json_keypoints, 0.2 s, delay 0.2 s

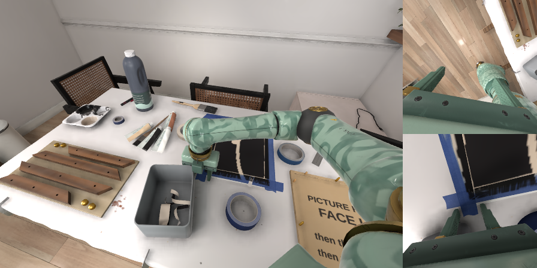R 464 -190 763, -2 -1 -100, -68 -73 2, 47. L 385 432 1091, 0 0 -100, 0 -100 0, 110. Base. Head -29 44. Camera 185 -39 1270, 63 -35 -69, -48 -88 0
{"right": {"points": [465.8, -189.3, 882.6, 486.9, -165.8, 762.0, 440.9, -214.7, 763.1]}, "left": {"points": [385.2, 432.2, 1210.8, 385.3, 367.4, 1090.7, 385.3, 497.4, 1090.9]}, "base": [0.0, 0.0, 0.000], "head": [-0.498, 0.764]}

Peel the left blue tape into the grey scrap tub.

{"right": {"points": [464.8, -190.3, 880.3, 470.5, -182.9, 760.3, 456.8, -197.5, 760.4]}, "left": {"points": [385.6, 432.3, 1210.7, 385.7, 367.4, 1090.6, 385.7, 497.4, 1090.7]}, "base": [-0.1, 0.2, 0.000]}
